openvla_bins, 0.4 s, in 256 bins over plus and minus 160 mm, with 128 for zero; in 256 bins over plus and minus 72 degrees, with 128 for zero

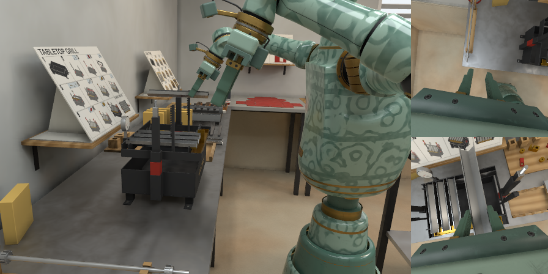R -45 -159 1194, -52 80 28, 9 -27 96, 36. L 27 -73 625, -41 87 26, 19 -19 96, 28. Base. Camera 484, 3 -96 -27

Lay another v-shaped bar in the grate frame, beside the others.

118 188 108 128 128 128 1 128 128 128 128 128 128 66 128 128 128
